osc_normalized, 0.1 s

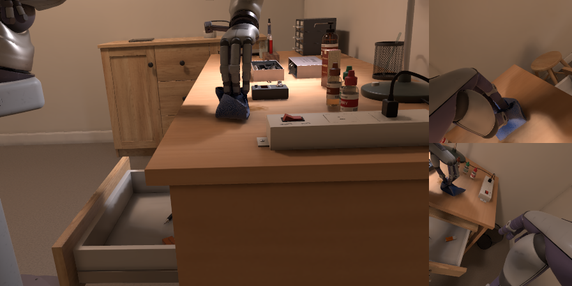R 477 137 960, 0 0 -100, 80 60 0, 106, tips 16 -12 136, 28 115 137, 5 116 138, -18 116 134. L 510 547 798, 24 -22 -94, -71 62 -33, 0, tips 18 -48 134, 24 -65 138, 5 -64 137, -12 -59 133. Camera 1140 126 942, -81 48 -32, 52 85 -5

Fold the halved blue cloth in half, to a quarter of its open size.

[0.000, 0.000, 0.000, 0.000, 0.000, 0.000, -1.00, 0.000, 0.000, 0.000, 0.000, 0.000, 0.000, 0.000, 0.000, 0.000, 0.000, 0.000, 0.000, -0.026, 0.023, -0.038, -0.029, -0.030, 0.000, 1.00, 0.000, 0.000, 0.000, 0.000, 0.000, 0.000, 0.000, 0.000, 0.000, 0.000, 0.000, 0.000]
